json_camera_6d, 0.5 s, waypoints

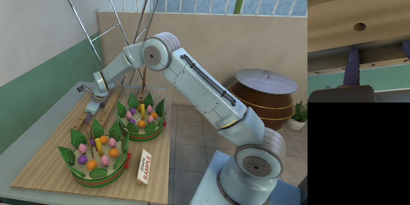R -297 45 851, -43 72 54, -10 56 -82, 61. Base. Camera 547, 1 -83 -56
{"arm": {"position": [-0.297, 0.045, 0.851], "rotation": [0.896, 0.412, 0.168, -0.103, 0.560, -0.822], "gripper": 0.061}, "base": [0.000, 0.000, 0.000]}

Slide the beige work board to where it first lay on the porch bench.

{"arm": {"position": [-0.353, 0.040, 0.858], "rotation": [0.888, 0.427, 0.169, -0.116, 0.564, -0.818], "gripper": 0.058}, "base": [0.000, 0.000, 0.000]}
